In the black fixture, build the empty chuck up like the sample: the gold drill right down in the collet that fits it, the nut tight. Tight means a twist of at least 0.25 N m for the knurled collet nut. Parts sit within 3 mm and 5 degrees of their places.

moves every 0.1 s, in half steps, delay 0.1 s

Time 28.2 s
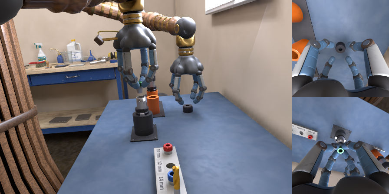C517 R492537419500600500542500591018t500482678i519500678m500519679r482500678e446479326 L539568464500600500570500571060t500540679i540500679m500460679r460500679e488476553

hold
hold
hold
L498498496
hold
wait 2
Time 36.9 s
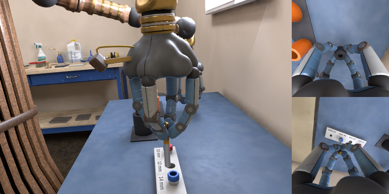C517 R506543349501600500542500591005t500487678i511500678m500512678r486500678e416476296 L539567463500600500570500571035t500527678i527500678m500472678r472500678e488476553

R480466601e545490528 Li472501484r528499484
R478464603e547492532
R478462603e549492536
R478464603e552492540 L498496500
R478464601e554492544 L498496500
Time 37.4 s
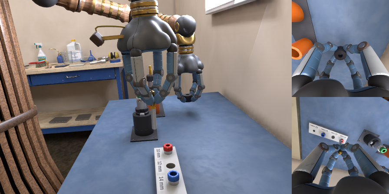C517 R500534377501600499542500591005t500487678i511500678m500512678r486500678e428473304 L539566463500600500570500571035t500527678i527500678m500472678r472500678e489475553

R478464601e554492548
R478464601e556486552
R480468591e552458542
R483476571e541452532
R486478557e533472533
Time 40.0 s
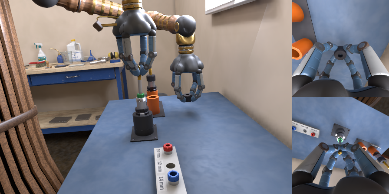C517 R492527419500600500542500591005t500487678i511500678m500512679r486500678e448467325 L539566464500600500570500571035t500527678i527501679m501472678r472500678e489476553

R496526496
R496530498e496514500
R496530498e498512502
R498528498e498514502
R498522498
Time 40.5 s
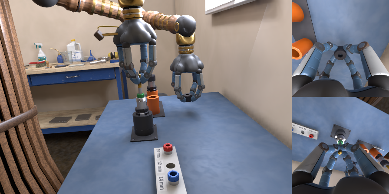C517 R492535419500600500542500591005t500487678i511500678m500512678r486500678e447471325 L539566464500600500570500571035t500527678i527501679m501472678r472500678e489476553

R496514498
R496506498
hold
hold
Rt500509495i486500492m499485491r515500492 L492474492500486500500
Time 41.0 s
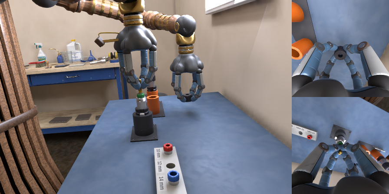C517 R492538419500600500542500591005t500487678i511500678m500512678r486500678e447472325 L539566464500600500570500571035t500527678i527501679m501472678r472500678e489476553

R498500498500502500500t500499500i499500500m500499500r501500500 L483452485500468500500e508484494
R498500498500500500500i501500500m500501500r499500500 L473446477500448500500e508484494
R498496498t500499500i501500500m500501500r499500500 L465452469500434500500
R496476498t500499499i502500499m500502499r498500499 L463458465500424500500
R496452496t500498499i502500499m500502499r498500499 L463462463500418500500
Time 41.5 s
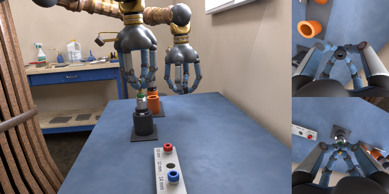C517 R492536419500600500542500591011t500484679i514500679m500515679r484500679e447471325 L532554457501600499526500597035t500527678i527501679m500472678r472500678e489474553

R487440480t500491499i511500499m500510499r491500499 L461466464500418502500e509512476
R479442465t500489501i512500500m500512500r490500500 L459466464500420502500e509510476
R472454451t500492501m500510501 L459466464502420500500e509514472
R466472441i505500501m500505501 L460466462500418500500e509518468
R461486433 L460468462500418502500e509520468
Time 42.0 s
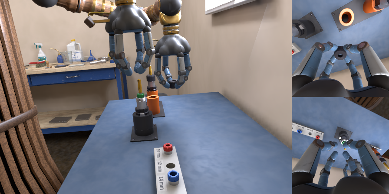C517 R487523409501600500542500591032t500474679i526500679m500526679r474500678e442466316 L522545447501600500450500587035t500527678i527501679m500473678r472500678e491478547

R461492429 L461468464500420502500e509518468
R459496428 L461466466500420500500e507518468
R457498426 L461466466500420500500e507518466
R459498428 L461468466500420500500e508518462
R459498428 L461468464500418500500r528502484e508518460
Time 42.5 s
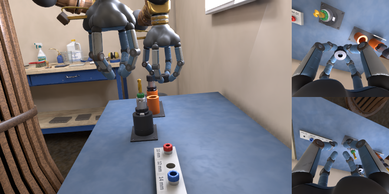C517 R476522389501600500542499591032t500474679i526500679m500526679r474500678e425466300 L512537438501600500404501528035t500527678i527501679m500473678r472500678e493483539

R459498428 L461468464500418500500e508518458
R459498428 L463466465500420500500e508516456
R461500431 L461468466500420500500e508516454
R464498439 L461468466500420502500e506516454
R470498451 L463468467500420502500e506516452
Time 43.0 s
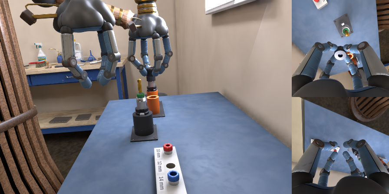C517 R466522370501600500542499591032t500474679i526500679m500526679r474500678e404467287 L501528428500600500412500453035t500527678i527500679m500473678r472501678e494487527

R483498471 L463472467500420500500e504516452
R494498490 L463482467500424500500e504512456
R498498500 L467500473500432500500e513480475
L475514479500444500500e520454495
L486514491500468500500e516456503
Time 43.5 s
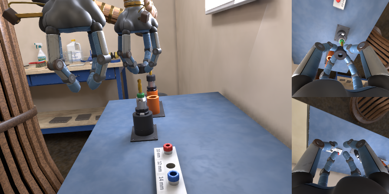C517 R464522366500600500542500591032t500474679i526500679m500526679r474500678e400467285 L493526419500600500460501408035t500527678i527500679m500473678r472501678e497485519

L494506500e508472508
Le504486508
L498498502
hold
L500498502498500500500
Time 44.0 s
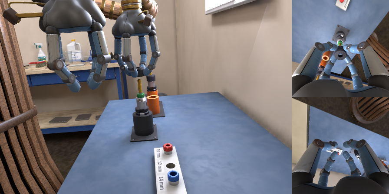C517 R464522366500600500542500591032t500474679i526500679m500526679r474500678e400466285 L492527419500600500464500407035t500527678i527500679m500473678r472501678e499481520

L498498502
hold
hold
R498498504 Lr528500484
R498498506 L498498504
hold
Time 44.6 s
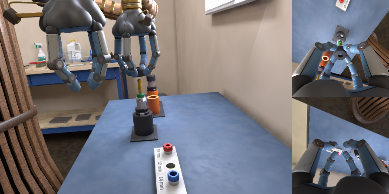C517 R464522366500600500542500591032t500474679i526500679m500526679r474500678e400466285 L492527419500600500464500407035t500527678i527500679m500473678r472501678e498481520

hold
L498500502500502500500
L498510502500516500500e508468506
L498520504500530500500e510458512
L500526504500530500500e504482508
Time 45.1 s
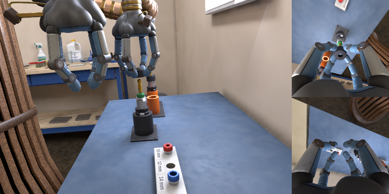C517 R464522366500600500542500591032t500474679i526500679m500526679r474500678e400466285 L492529419500600500457500410035t500527678i527500679m500473678r472501678e500476522

L500528504500524500500
L500524504
L498520502
L498522502
L498528502
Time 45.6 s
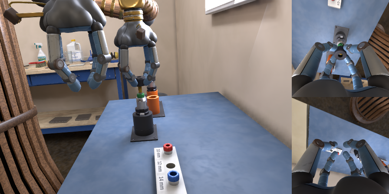C517 R464522366500600500542500591032t500474679i526500679m500526679r474500678e400467285 L492536419500600500444500417035t500527678i527500679m500473678r472501678e499479522

L498532500
L498532500
L498526502e496510502
L498518502e498504502
L498512502
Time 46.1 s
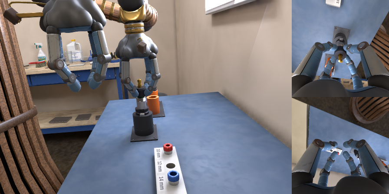C517 R464522366500600500542500591032t500474679i526500679m500526679r474500678e400466285 L492545419500600500445500417035t500527678i527500679m500473678r472501678e497483523

L498510502
L498508504
hold
hold
L498502504500540500500
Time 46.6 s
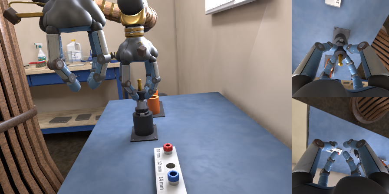C517 R464522366500600500542500591032t500474679i526500679m500526679r474500678e400466285 L492546419500600500445500417035t500527678i527501679m500473678r472501678e497483523

L498502504500578500500e510470500
L498504504500594500500
L498504504500598500500e510466498
L498502504500598500500
L498504504502598500500i472503484r527501485e510468496
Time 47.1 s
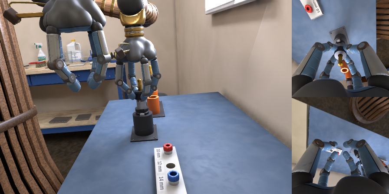C517 R464522366500600500542500591032t500474679i526500679m500526679r474500678e400466285 L492546419500600499403500476035t500527678i527500679m500473678r472501678e500475524

L498504504502598500500
L498502504500598500500e508468496
L498502504500598500500
L498504504502598500500e508470494
L498504504502598500500
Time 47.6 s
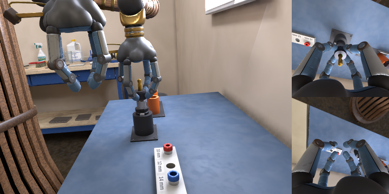C517 R464522366500600500542500591032t500474679i526500679m500526679r474500678e400466285 L492546419500600500422500563035t500527678i527501678m500473678r472501678e502466523

L498502504500598500500e506472494
L498502504500598500500
L498504504500598500500
L498504504500598500500e504478494
L498502504500598500500
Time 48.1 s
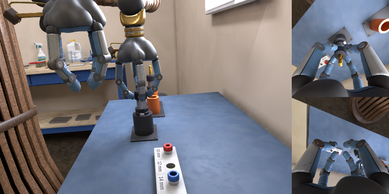C517 R464522366500600500542500591032t500474679i526500679m500526679r474500678e400467285 L492546419500600500503500600035t500527678i527501678m500473678r472501678e503459522

L498502504500598500500
L498502504500598500500e504478494
Re502494500 L498502504500598498500
L498502504500598498500
L498504504500598500500
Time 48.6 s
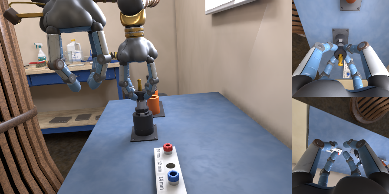C517 R464522366500600500542500591032t500474679i526500679m500526679r474500678e400465285 L492546419500600500582500557035t500527678i527501678m500473678r472501678e504452520

L498502504500596500500
L498502502500594500500e502486494
L498504502500594500500m502527484r528499485
L498502504500594500500e502482490
L498502504500592500500
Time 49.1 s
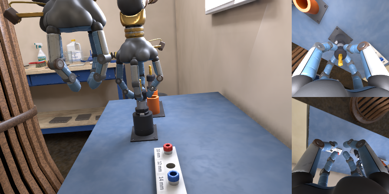C517 R464522366500600500542500591032t500474679i526500679m500526679r474500678e400466285 L492547419500600500596500471035t500527678i527501678m500473678r472501678e504448519

L498502504500592500500
L498502504500594500500e502490494
L496502504500592500500
L496502504500590500500e502492494
L496502504500576500500
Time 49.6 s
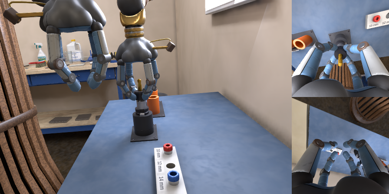C517 R464522366500600500542500591032t500474679i526500679m500526679r474500678e400465285 L492547419500600500539499408035t500528678i527501678m500473678r472501678e504444518

L498504502500540500500
hold
L496502504
hold
Lt500488495i483501492m501517492r517500492
Lt500498499i497500499m500503499r503500499
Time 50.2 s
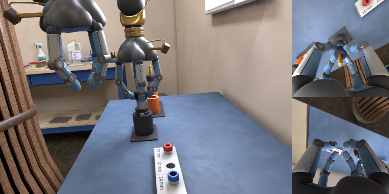C517 R464522366500600500542500591032t500474679i526500679m500526679r474500678e400465285 L492546419501600499514499401036t500528679i528501679m501473678r472501678e504444518

Lt500501500i501500500m500499500r499500500
L498504502t500501500i501500500m500499500r499500500
L498504502502498500500t500501500i501500500m500498500r498500500
Lt500502500i502500500m500498500r498500500
L498500502500484500500t500505500i506499500m500494500r495499500
L498498502500450500500t500506499i506499499r495499500
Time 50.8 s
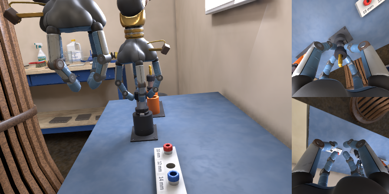C517 R464522366500600500542500591032t500474679i526500679m500526679r474500678e400465285 L492547419500600500519500402043t500532679i531501679m501469678r469501679e504444518

L498498502500422500500t500503500i504499500e500512504
L498498502498410500500
L498498502500408500500
L498498502500408500500e500516500
Re502500500 L498498502500406500500
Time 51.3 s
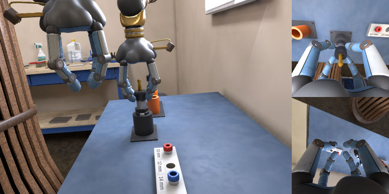C517 R464522366500600500542500591032t500474679i526500679m500526679r474500678e400466285 L492547419500600500585500447050t500535679i535500679m501465678r465500679e504448519

L498498502500406500500
L498498502500408500500
L498502502500408500500
L500498502500406500500
L498498502500406500500e498520502
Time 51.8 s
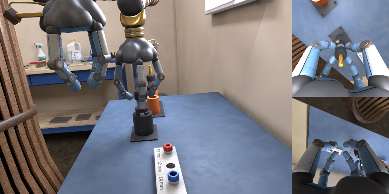C517 R464522366500600500542500591032t500474679i526500679m500526679r474500678e400465285 L492547419500600500594500533050t500535679i535500679m501465678r465500679e504454521

L498498502500406500500
L498498500500406500500
L498498500500404500500e496528502
L498500502500404500500
L498500502500404500500e496526500
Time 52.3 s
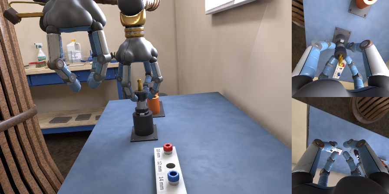C517 R464522366500600500542500591032t500474679i526500679m500526679r474500678e400465285 L492547419500600500532500595050t500535679i535500679m501465678r465500679e503460522

L498498502500402500500
L498496502500402500500e496524500
L498498502500404500500
L498500502500404500500
L500500502500402500500e494528500
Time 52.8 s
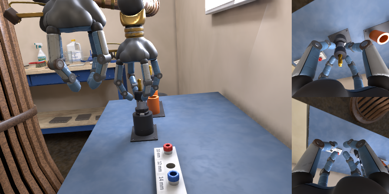C517 R464522366500600500542500591032t500474679i526500679m500526679r474500678e400465285 L492546419500600500443500582050t500535679i535500679m501465678r465500679e501468523

L498500502500402500500
L498496502500404500500
L498498502500404500500e492530498
L498498502500404498500
L498498500500404498500
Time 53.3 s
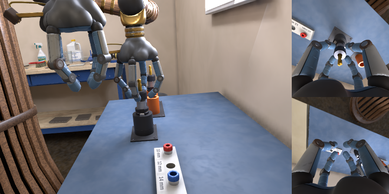C517 R464522366500600500542500591032t500474679i526500679m500526679r474500678e400465285 L492546420500600500400500504050t500535679i535500679m501465678r465500679e499476524

L498500500500402500500e488540496
L498500502500406500500
L498498502500412500500e490532496
L498498502500438500500
L498498502500474498500
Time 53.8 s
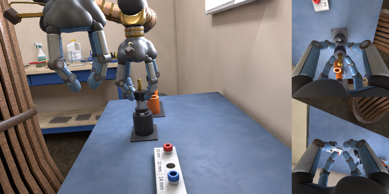C517 R464522366500600500542500591032t500474679i526500679m500526679r474500678e400465285 L492546419500600500428500431050t500535679i535500679m501465678r465500679e496485523

hold
hold
Li499500500
Lt500495500i495500500m499504500r505500500
hold
Lt500495500i495500500r505500500
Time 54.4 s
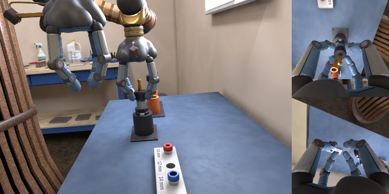C517 R464522366500600500542500591032t500474679i526500679m500526679r474500678e400465285 L492546419501600500429500429046t500533679i533500679m500466678r466500679e496486523

Lt500495500i494500500m500504500r505500500
Lt500495500i494500500m500504501r505500500
Lt500500499i499500500r505500500
Lt500498500i497500499m500501500r501500500
Lt500490496i485500493m500511494r512500494
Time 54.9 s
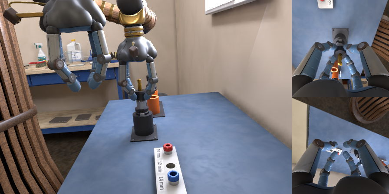C517 R464522366500600500542500591032t500474679i526500679m500526679r474500678e400465285 L492546419501600500429500429039t500529679i530500680m500471679r472500680e496485523

Lt500483492i475500487m500521488r521500488
hold
L498498504500522500500m501519490
L498498504500558500500i478501489e508476500
L498498504500584500500t500485492i476501487m501520489r521500489
L500498504500594500500t500483491i473501485m501523487r523500487e514458499
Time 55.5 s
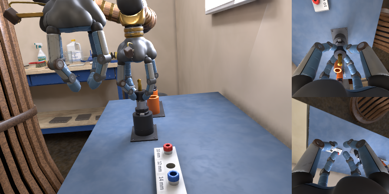C517 R464522366500600500542500591032t500474679i526500679m500526679r474500678e400465285 L492546419501600500412500452035t500527679i528500679m500472678r473500678e497482523

L498498502500598500500t500480489i469501482m501527484r527500484
L498498502502598500500
L498498502502598500500i470501483m501527485e512464496
L498498502500598500500
L498498502500598500500e510464498
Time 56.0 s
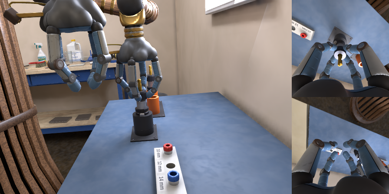C517 R464522366500600500542500591032t500474679i526500679m500526679r474500678e400465285 L492546419501600500409501541035t500527678i528499679m500472678r473500678e500472523

L498498502500598500500
L498498502500598500500
L498498502500598500500e506472494
L498498502502598500500
L496498502502598500500e508470492
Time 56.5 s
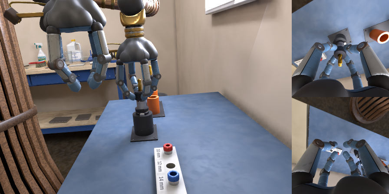C517 R464522366500600500542500591032t500474679i526500679m500526679r474500678e400465285 L492546419500600500479500598035t500526678i528499679m499472678r473500678e502463522

L496498502500596500500
L496498504500596500500e504476496
R498498502 L496500502500596500500
L498500502500596500500e504478492
L498500502500594500500
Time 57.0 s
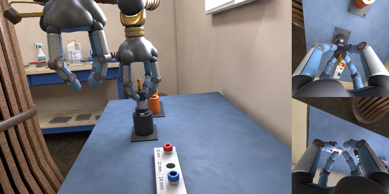C517 R464522366500600500542500591032t500474679i526500679m500526679r474500678e400465285 L492547419500600500565500576035t500527678i527499679m499472678r473500678e503456521

L496500504500592500500i470503483
L496500504500592500500e502482494
L496500504500594500500
L496500504500594500500e504478492
L496500504500594500500
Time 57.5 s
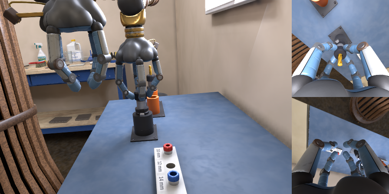C517 R464522366500600500542500591032t500474679i526500679m500526679r474500678e400465285 L492547419500600500600500498035t500527678i527500679m499473678r473500678e504450520

L498500504500594500500
L498500504500594500500e500484494
L498500504500592500500
L498500504500592500500
L498500504500590500500e502488494
